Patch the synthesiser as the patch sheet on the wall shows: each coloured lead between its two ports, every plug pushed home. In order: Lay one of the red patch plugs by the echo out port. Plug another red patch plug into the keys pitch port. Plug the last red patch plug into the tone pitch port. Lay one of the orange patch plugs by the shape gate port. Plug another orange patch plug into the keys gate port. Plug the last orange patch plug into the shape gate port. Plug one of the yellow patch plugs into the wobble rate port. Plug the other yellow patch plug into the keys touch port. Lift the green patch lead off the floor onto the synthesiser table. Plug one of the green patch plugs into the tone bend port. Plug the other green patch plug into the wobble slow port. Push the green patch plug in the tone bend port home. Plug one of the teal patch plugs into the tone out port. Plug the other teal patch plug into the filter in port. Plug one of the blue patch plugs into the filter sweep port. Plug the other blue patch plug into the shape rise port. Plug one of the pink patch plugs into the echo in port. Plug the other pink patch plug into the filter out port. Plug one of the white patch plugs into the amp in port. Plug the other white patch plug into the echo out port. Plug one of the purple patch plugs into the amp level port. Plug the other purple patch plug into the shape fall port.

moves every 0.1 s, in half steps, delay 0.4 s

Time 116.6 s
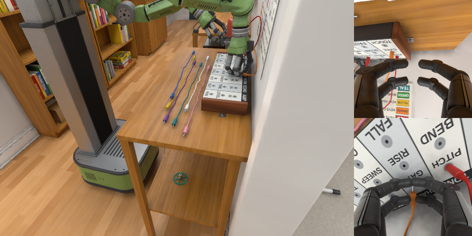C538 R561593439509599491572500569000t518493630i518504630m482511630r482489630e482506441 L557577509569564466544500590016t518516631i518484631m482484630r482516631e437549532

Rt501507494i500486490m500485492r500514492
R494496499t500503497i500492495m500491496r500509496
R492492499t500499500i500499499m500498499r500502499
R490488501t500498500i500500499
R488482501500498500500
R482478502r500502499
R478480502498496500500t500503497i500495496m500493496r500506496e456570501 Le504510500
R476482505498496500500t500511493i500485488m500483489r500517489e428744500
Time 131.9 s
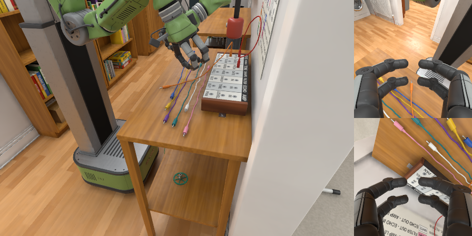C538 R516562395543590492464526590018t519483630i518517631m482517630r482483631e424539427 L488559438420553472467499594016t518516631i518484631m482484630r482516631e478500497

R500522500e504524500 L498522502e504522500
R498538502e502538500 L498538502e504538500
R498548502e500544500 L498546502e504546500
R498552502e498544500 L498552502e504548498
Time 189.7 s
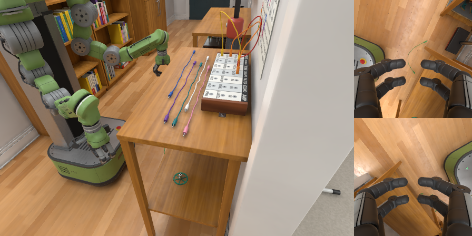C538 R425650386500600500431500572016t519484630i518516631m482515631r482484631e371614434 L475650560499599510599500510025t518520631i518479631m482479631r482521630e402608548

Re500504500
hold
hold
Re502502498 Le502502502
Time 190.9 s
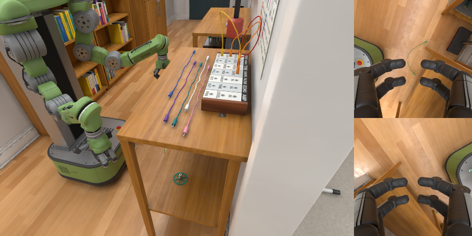C538 R425657386500600500431500572016t519484630i518516631m482515631r482484631e372621434 L475657560499599510599500510025t518520631i518479631m482479631r482521630e403616548

R498538500e500538500 L500536502e500536500
R498536500e500538500 L498536500e500538500
R500534500e500538500 L498536500e500538500
R500536502e500538500 L498536500e500538500
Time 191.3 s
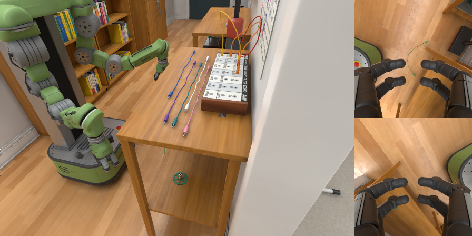C538 R425664386500600500431500572016t519484630i518516631m482515631r482484631e371627434 L475664560499599510599500510025t518520631i518479631m482479631r482521630e402622548

R500538500e500538500 L500536500e500538500
R498540500e500540500 L500540500e500540500
R498536500e500538500 L500538500e500538500
R498534500e500536500 L498534500e500536500
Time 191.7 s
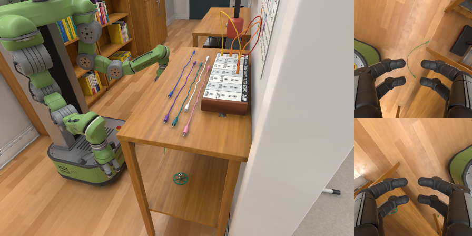C538 R425672386500600500431500572016t519484630i518516631m482515631r482484631e371635434 L475672560499599510599500510025t518520631i518479631m482479631r482521630e402630548

R500534500e500536500 L498534500e500536500
R500536500e500538500 L498536500e500538500
R500536502e500538500 L500536500e500538500
R498536502e500538500 L500536500e502538500
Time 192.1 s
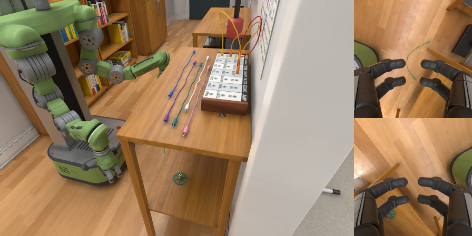C538 R425680386500600500431500572016t519484630i518516631m482515631r482484631e371644434 L475680560499599510599500510025t518520631i518479631m482479631r482521630e402638548

R498536500e500538500 L500536500e500538500
R500538500e500538500 L498538500e500538500
R500534500e500536500 L498536500e500536500
R498534500e500536500 L500534502e500536500
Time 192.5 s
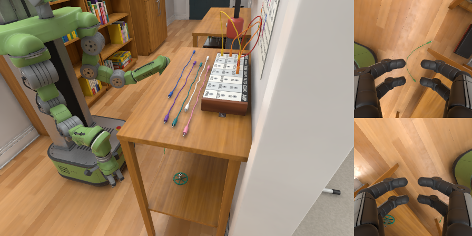C538 R425688386500600500431500572016t519484630i518516631m482515631r482484631e371652434 L475688560499599510599500510025t518520631i518479631m482479631r482521630e402646548

R498536500e500538500 L500536502e502536500
R500536500e500536500 L498534500e500536500
R500534500e502534500 L498534500e500536500
R500534500e500536500 L500536500e500536500
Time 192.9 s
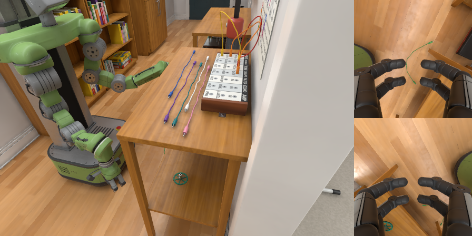C538 R425696386500600500431500572016t519484630i518516631m482515631r482484631e371660434 L475696560499599510599500510025t518520631i518479631m482479631r482521630e402654548

R498532500e500536500 L500534500e502534500
R498532500e500534500 L500532500e500534500
R500534500e500536500 L500532500e500536500
R500536500e500536500 L500534500e500536500
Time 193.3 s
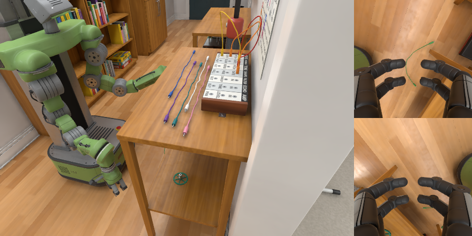C538 R425704386500600500431500572016t519484630i518516631m482515631r482484631e371668434 L475704560499599510599500510025t518520631i518479631m482479631r482521630e402662548

R500534500e500536500 L498534500e500534500
R498532500e500534500 L498532500e500534500
R500530500e500534500 L500532500e500534500
R500532502e500534500 L500534500e500534500
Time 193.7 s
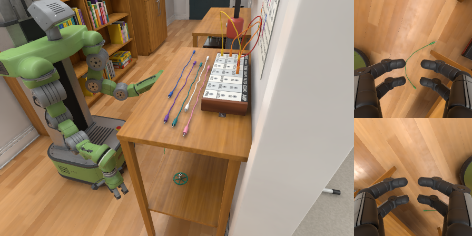C538 R425712386500600500431500572016t519484630i518516631m482515631r482484631e371675434 L475712560499599510599500510025t518520631i518479631m482479631r482521630e402670548

R500534500e500534500 L500534500e500534500
R498534500e500534500 L498532500e500534500
R498532500e500532500 L500530500e500534500
R500530500e500532500 L500530500e500532500
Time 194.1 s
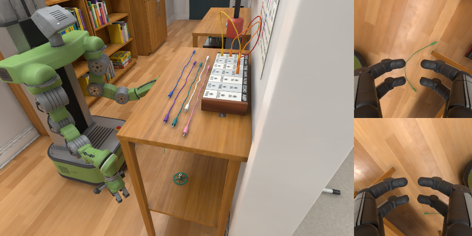C538 R425719386500600500431500572016t519484630i518516631m482515631r482484631e371683434 L475719560499599510599500510025t518520631i518479631m482479631r482521630e402677548

R500530500e500532500 L500532500e500532500
R500530500e500532500 L498532500e500532500
R500530500e500532500 L500528500e500532500
R500524500e502528498 L500522500e502528502
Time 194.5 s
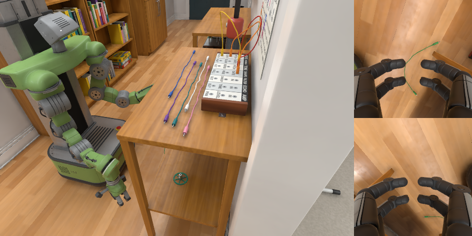C538 R425727386500600500431500572016t519484630i518516631m482515631r482484631e371690434 L475726560499599510599500510025t518520631i518479631m482479631r482521630e402685548

R500516500e502520498 L500516500e502522502
Re502512500 L498508500e502512502
R498502500
hold
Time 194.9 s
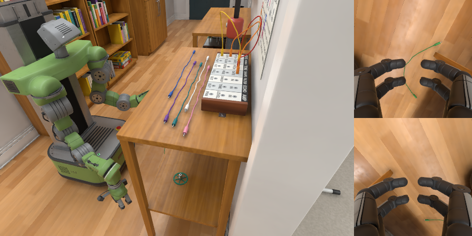C538 R425733386500600500431500572016t519484630i518516631m482515631r482484631e371697434 L475733560499599510599500510025t518520631i518479631m482479631r482521630e402691548

hold
hold
L500502498
L500514482496494498500
L498528462489488495500
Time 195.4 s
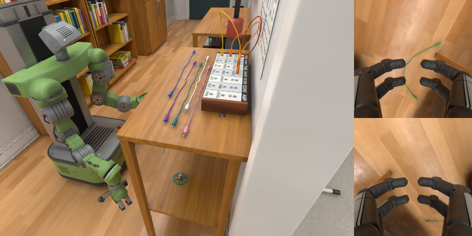C538 R425735386500600500431500572016t519484630i518516631m482515631r482484631e372700434 L475735560499599510599500510025t518520631i518479631m482479631r482521630e402694548

L496542442485482494500
L494552430481478492500
L494558422479478490500
L495558420479476490500
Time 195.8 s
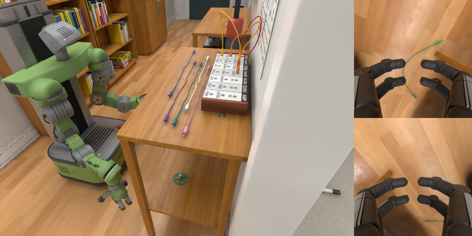C538 R425735386500600500431500572016t519484630i518516631m482515631r482484631e372700434 L475737557499600508599500513025t518520631i518479631m482479631r482521630e402695548

L495558418477476490500
L493560418477476490500
L495560418477476488500
L495558418477476488500
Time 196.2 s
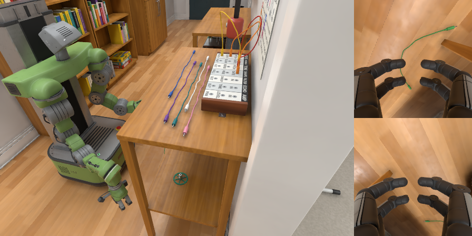C538 R425735386500600500431500572016t519484630i518516631m482515631r482484631e372700434 L474748541505600495596497529025t518520631i518479631m482479631r482521630e397700546

L495558418477476490500
L497558418479476490500
L504552423481478490500
L511544430485480492500
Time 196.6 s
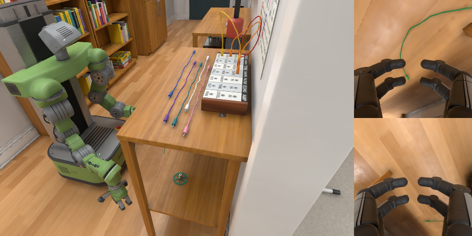C538 R425735386500600500431500572016t519484630i518516631m482515631r482484631e372700434 L473761523514597481589497546025t518520631i518479631m482479631r482521630e390705545

L519534438489484493500
L528526445491488495500
L535522448493490495500
L535520450496490496500
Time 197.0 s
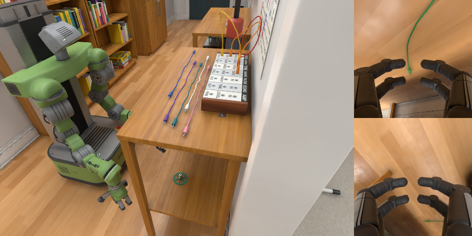C538 R425735386500600500431500572016t519484630i518516631m482515631r482484631e372700434 L474773506523593471579499561025t518520631i518479631m482479631r482521630e385709545

L535518452498490496500
L533518456498490496500
L528514463498492496500
L521510470
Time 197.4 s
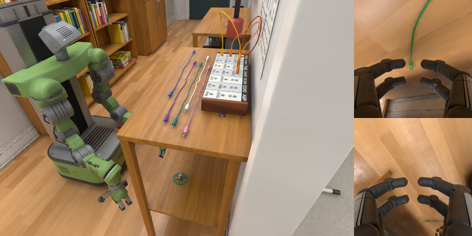C538 R425735386500600500431500572016t519484630i518516631m482515631r482484631e372700434 L480779493529590469573500568025t518520631i518479631m482479631r482521630e390711542

L512506483498498498500
hold
hold
hold
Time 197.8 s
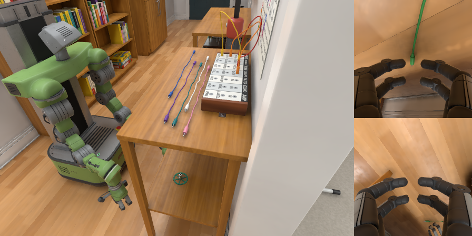C538 R425735386500600500431500572016t519484630i518516631m482515631r482484631e372700434 L487783484533589469569500572025t518520631i518479631m482479631r482521630e398710537

L507506493
L517514486500502500500
L520522482500504500500
L520524480500504500500
L514524484500504500500
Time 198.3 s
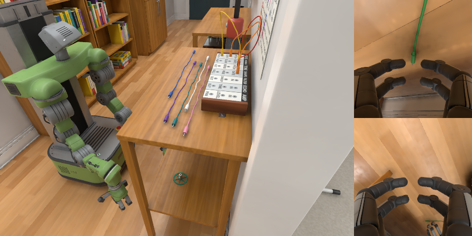C538 R425735386500600500431500572016t519484630i518516631m482515631r482484631e372700434 L488784483533589469569500573025t518520631i518479631m482479631r482521630e400710536

L509522491
L504518498
L502512500
L500506500
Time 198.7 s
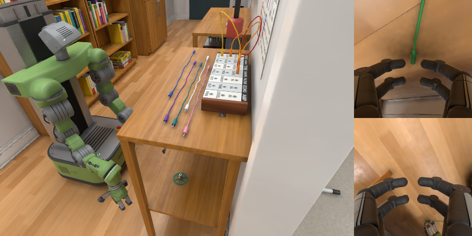C538 R425735386500600500431500572016t519484630i518516631m482515631r482484631e372700434 L492788479532589468570500571025t518520631i518479631m482479631r482521630e406709533

hold
hold
Lt500494500i500505500m500505500r500495500
hold
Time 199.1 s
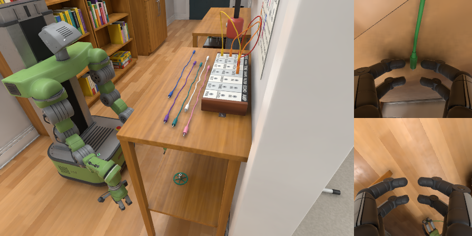C538 R425735386500600500431500572016t519484630i518516631m482515631r482484631e372700434 L493792478532589468571500571025t518520630i518479630m482479631r482521630e409709531

Lm500505500
Li500504500m500505500r500495500
Lt500498501i500504501m500505500r500495500
Li500504501m500505500r500495500
Lt500498501i500504501m500505500r500495500
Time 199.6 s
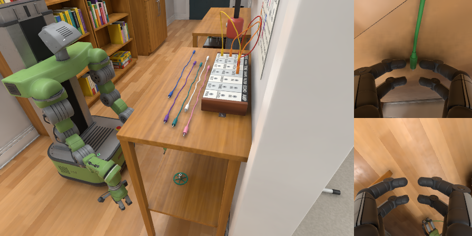C538 R425735386500600500431500572016t519484630i518516631m482515631r482484631e372700434 L493792478532589468571500571018t518516630i518482630m482482631r482518630e409709531

Lt500497500i500505500m500505500r500495500
Lt500496500i500505500m500505500r500495500
Lt500501500i500501500m500505500r500495500
Lt500498498i500505497m500504497r500496497
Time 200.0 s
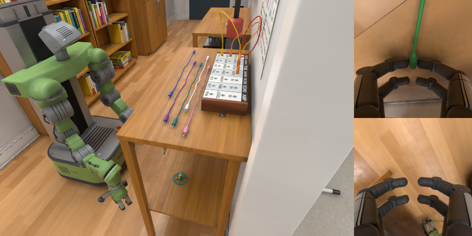C538 R425735386500600500431500572016t519484630i518516631m482515631r482484631e372700434 L493792478532589468571500571012t518513630i518485630m482488631r482512630e409709531

Lt500491494i500516490m500514489r500486490
L498504502t500484489i500524482m500523480r500478481
Lt500482488i500526480m500525479r500476480
Lt500482488i500527480r500476481
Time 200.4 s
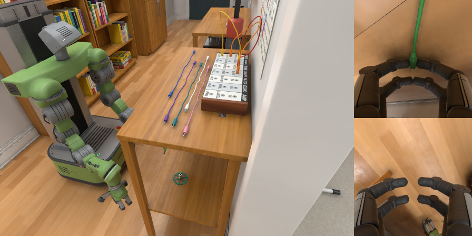C538 R425735386500600500431500572016t519484630i518516631m482515631r482484631e372700434 L493792478532589468571500571008t518512631i518488631m482493631r482507631e409709531

Lt500482488
hold
hold
hold
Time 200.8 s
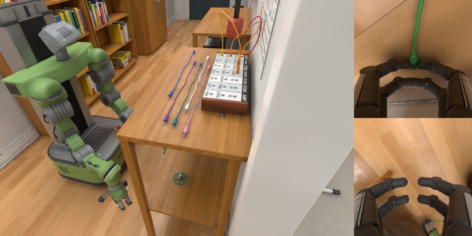C538 R425735386500600500431500572016t519484630i518516631m482515631r482484631e372700434 L493792478532589468571500571006t518511629i518489629m482495628r482505628e409709531

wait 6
L498500500
L496494502
L494486505
L491478509t500484489i500525482m500522484r500479484
L484474518t500488492i500520487m500517489r500483489
L475470525t500491494i500516490m500513492r500488492
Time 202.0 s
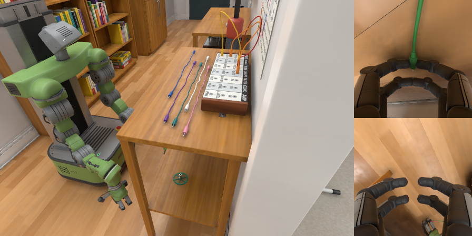C538 R425735386500600500431500572016t519484630i518516631m482515631r482484631e372700434 L493792478532589468571500571006t518511630i518489630m482495629r482505628e409709531

L467466530498498498500t500489493i500518488m500515490r500485490
L461464532498496496500t500487491i500521485m500518487r500482487
L457460531495494492500t500485490i500523483m500520485r500480485
L455452531491490491500t500484488i500526480m500523482r500478483
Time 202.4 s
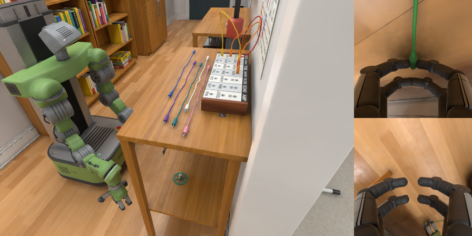C538 R425735386500600500431500572016t519484630i518516631m482515631r482484631e372700434 L491788480532589468571500571006t518511630i518489631m482495629r482505629e405710534

L453450531491488491500t500482487i500528478m500525480r500476481
L453450529491486489500
L457452527491488489500
L464460522491490491500r500475480
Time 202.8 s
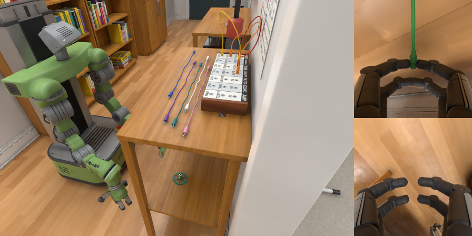C538 R425735386500600500431500572016t519484630i518516631m482515631r482484631e372700434 L483780487536587467569499573006t518511630i518489630m482495629r482505629e392711540

L474472517493492495500
L487486507498496496500
Lt500483487i500527479m500524480r500476481
L500500500t500486491i500522484m500519486r500481486
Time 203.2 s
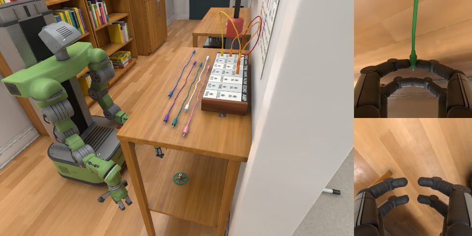C538 R425735386500600500431500572016t519484630i518516631m482515631r482484631e372700434 L473769493545582465562500579006t519511630i518489631m482495629r482506629e375710548

Lt500490494i500517489m500514491r500486491
R500496502 L500498500t500492495i500514491m500511493r500489493
R500492502 L500492500
R500486500e500486500 L500484500e500486500
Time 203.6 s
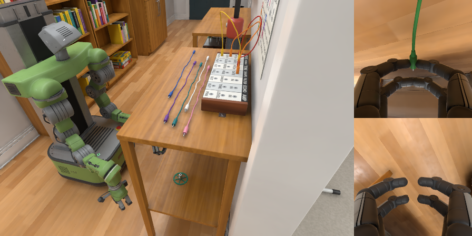C538 R425735386500600500431500572016t519484630i518516631m482515631r482484631e372700434 L470766495549580465559500581006t519511630i518489631m482495629r482506629e370709551

R500476500e500478500 L500478500e500474500
R498468500e500470500 L500470500e502468500
R498464500e500464500 L500462500e500466500
R500456500e500458500 L500454500e500462500
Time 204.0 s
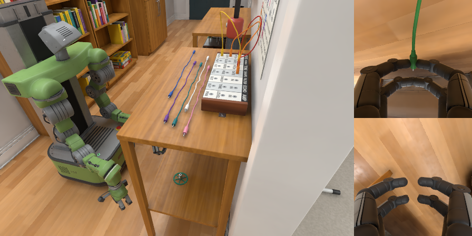C538 R425734386500600500431500572016t519484630i518516631m482515631r482484631e372699434 L470765495549580465559500581006t519511630i518489631m482495630r482506629e370709551

R500448500e502452500 L500448500e500458500
R498450500e500452500 L500452500e500456500
R498454500e500456500 L500456500e500456500
R500456500e500456500 L500456500e500456500
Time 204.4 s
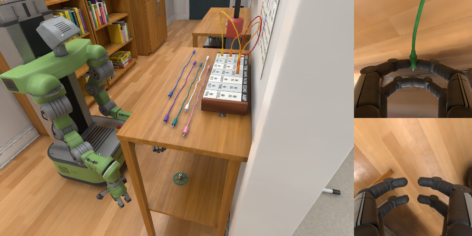C538 R425728386500600500431500572016t519484630i518516631m482515631r482484631e372693434 L470759495549580465559500581006t519511630i518489630m482495630r482506629e370703551

R500452500e500454500 L500452500e500454500
R500452500e500456500 L500452500e500454500
R500454500e500456500 L498456502e500456500
R500456502e500456500 L498456502e500456500
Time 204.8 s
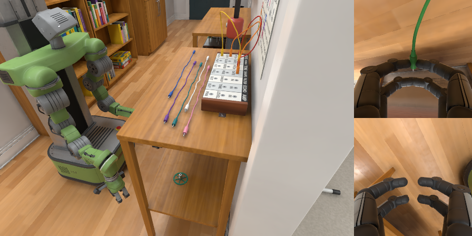C538 R425718386500600500431500572016t519484630i518516631m482515631r482484631e372683434 L470749495549580465559500581006t519511630i518489630m482495630r482506629e370694551

R498454502e500456500 L500454500e500456500
R498456500e500458500 L500456500e502456500
R500456500e500458500 L500456500e502456500
R500454500e500456500 L500454500e500456500
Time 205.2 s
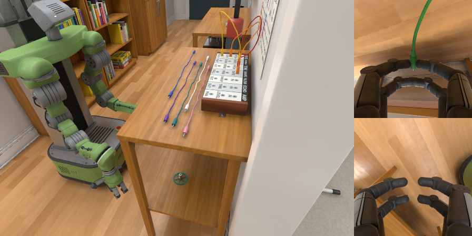C538 R425708386500600500431500572016t519484630i518516631m482515631r482484631e372673434 L470739495549580465559500581006t519511630i518489630m482495630r482506629e370684551

R500456500e500458500 L500456500e502456500
R498456500e500458500 L500456500e500458500
R500458502e500458500 L500458500e500458500
R500456502e500458500 L500456500e500458500
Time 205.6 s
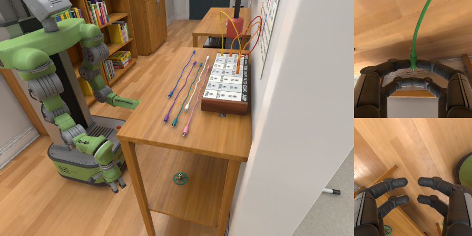C538 R425698386500600500431500572016t519484630i518516631m482515631r482484631e372664434 L470729496549580465559500581006t519511630i518489630m482495630r482506629e370674551

R500454500e500456500 L498456500e500458500
R498454500e500456500 L498454500e500456500
R498456500e500458500 L500456500e500456500
R500458500e500458500 L500458502e502458500
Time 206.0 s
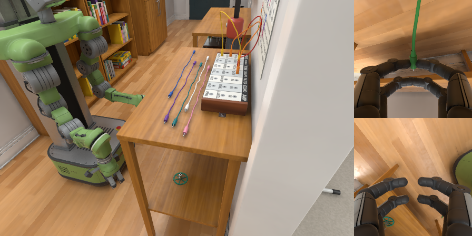C538 R425689386500600500431500572016t519484630i518516631m482515631r482484631e372654434 L470720495549580465559500581006t519511630i518489630m482495630r482506629e370665551

R500458500e500460500 L500458502e500458500
R498456500e500460500 L500458500e500458500
R498456500e500458500 L498458500e500458500
R500458502e500460500 L498458500e500458500
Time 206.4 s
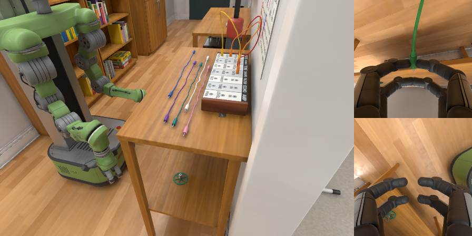C538 R425679386500600500431500572016t519484630i518516631m482515631r482484631e372645434 L470710495549580465559500581006t519511630i518489630m482495630r482506629e370655551

R500460502e500460500 L500458500e500460500
R500458500e500460500 L500458500e502460500
R498458500e500460500 L500458500e500460500
R498462500e500464500 L498464502i501514491e500460500
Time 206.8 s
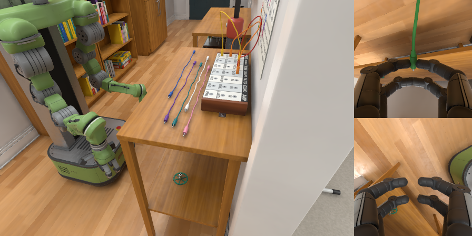C538 R425670386500600500431500572016t519484630i518516631m482515631r482484631e372636434 L470701495549580465559500581006t519511630i518489630m482495630r482506629e370646551

R498470502e500470500 L500470502i501514491e502464500
R500478502e500478500 L500478500i501514491e502472500
R500488500e500486500 L498488500i501514491e500484500
Li501514491
